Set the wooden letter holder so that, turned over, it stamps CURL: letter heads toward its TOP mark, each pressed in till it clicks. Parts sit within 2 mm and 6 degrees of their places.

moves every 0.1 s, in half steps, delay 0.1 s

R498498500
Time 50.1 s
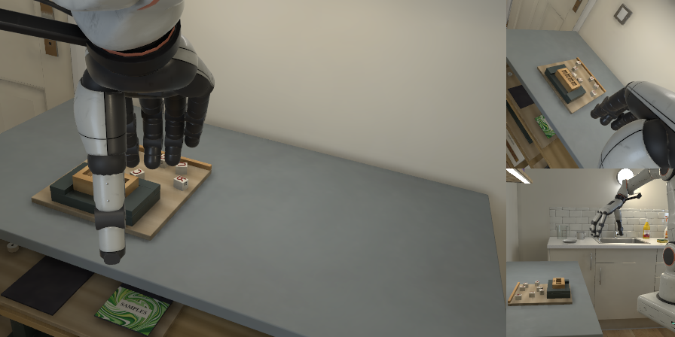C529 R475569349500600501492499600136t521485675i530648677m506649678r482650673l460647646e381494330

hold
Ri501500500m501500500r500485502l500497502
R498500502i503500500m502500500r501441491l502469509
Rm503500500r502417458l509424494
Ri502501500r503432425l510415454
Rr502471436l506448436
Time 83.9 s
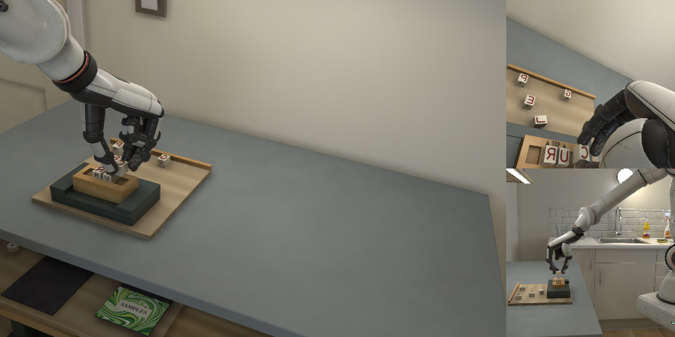C529 R452607430502600502566498575015t521547676i534585679m509582676r486561579l469560572e367492340

R500514500500494500500
R500516500
R500514498
R498512498
R498508498
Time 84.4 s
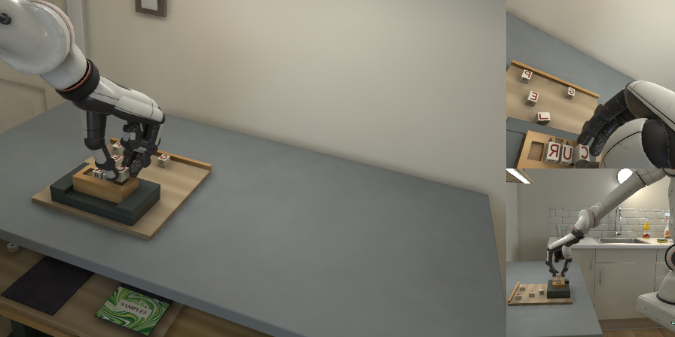C529 R452611430501600501564498577015t521547676i534585679m509582676r486561579l469560572e369492342

R500506500
R500506500
hold
hold
hold
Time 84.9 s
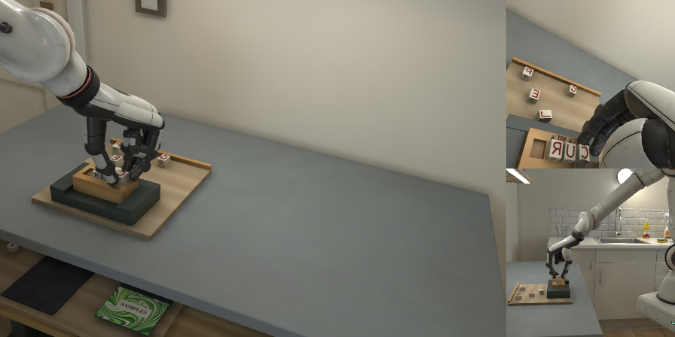C529 R452613430501600502564498577015t521547676i534585679m509582676r486561579l469560572e369492342

Rt502504499i499496499
R500496498t500499500i500499500
Ri500501500m500501500
R498496500t500499500i500502500m500502500
R498488500502500500500t500498500i500502500m500503500
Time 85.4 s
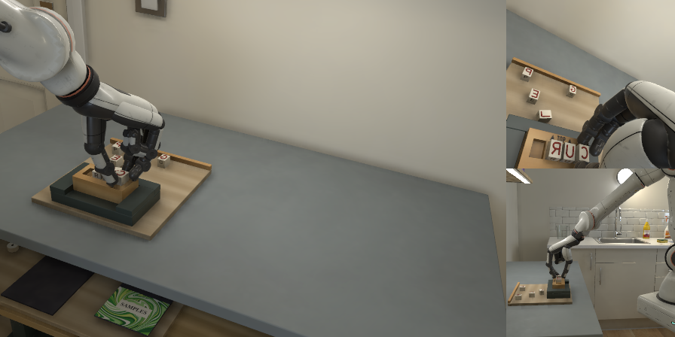C529 R452613430502600502564498577018t521545676i534587679m509583676r486561579l469560572e369492342

R500480500504500497500t500497500i500503500m500504500
R505478503t500495500i500506499m500507501r500498505l501498504
R510482512m500506501l500498504
R516490524i500503499m500505501r500497509l501497508
R519498529r500499506l501499505
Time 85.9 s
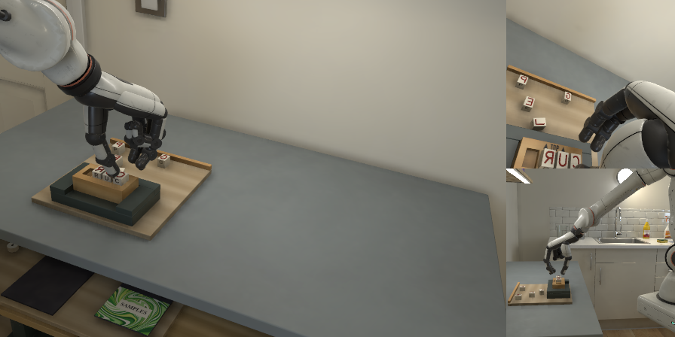C529 R454608433503600503564496577031t521540676i534593678m509591677r486559585l469557577e369492342

R514506522r500500505l501500504
R506512509r500500503l501500502
R500516500i500499500r500500503l500500502
R498518498l500500502
R498520498t500500501r500499502l500500502
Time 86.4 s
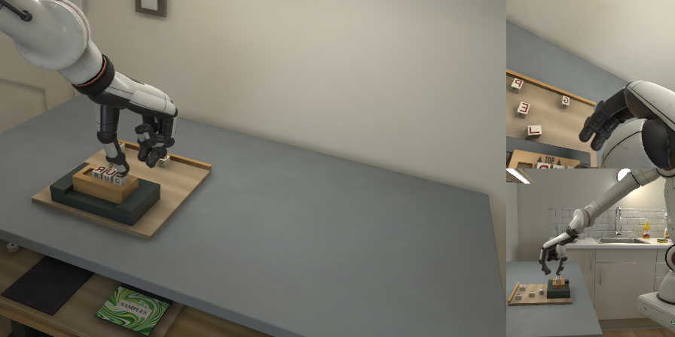C529 R456610436502600503564496577031t521541676i534593678m509593678r486558592l469556582e372493345

hold
Rr500499501l501499501
Rt500499501l501499501
R496516501
R496500501t499499501
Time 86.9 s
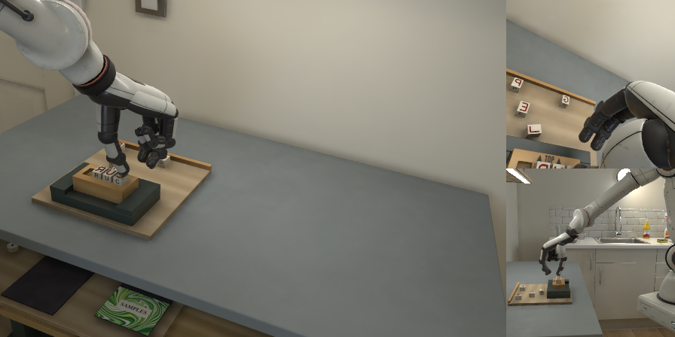C529 R456610435502600502564497577030t522541677i534593678m509593678r486557594l470555585e373493346

R494486501
R493480505504504497500t499498500
R493480507502508498500
R491490510500510498500t500500499
R492496512500510500500
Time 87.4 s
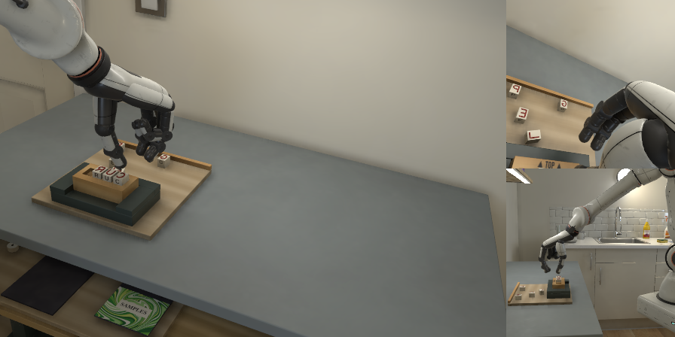C529 R455606437503600503568496573032t521539677i534592678m509593678r486557594l470555585e370493344

R490500510500510500500
R491500508500510500500
R491500510500510500500
R491502510500512500500
R490504510500512500500
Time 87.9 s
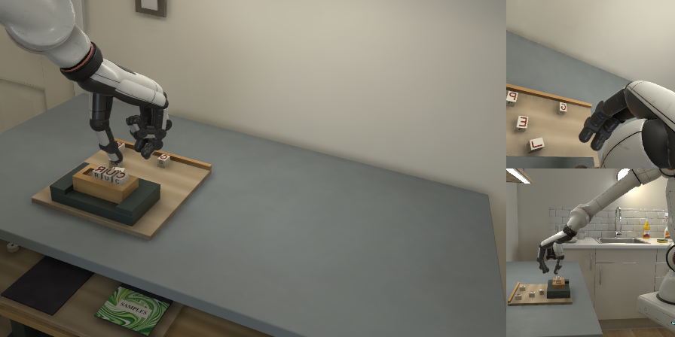C529 R453607439502600503574496567031t521540676i534592678m509593678r486557594l470555585e370493345

R490504512500512498500
R490504512500512498500
R488506512500514500500
R486508515500516500500
R485508517500518500500
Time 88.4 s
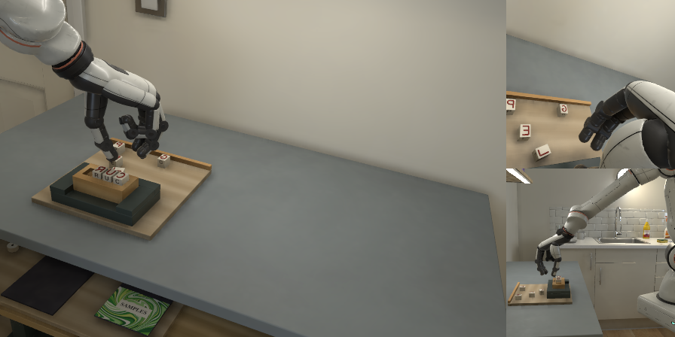C529 R450608443503600502582496557031t521540676i534592678m509593678r486557594l470555585e370493347

R481512521500522500500
R480516524500526500500
R478522528500530500500
R477524530500532500500
R478530526500528498500
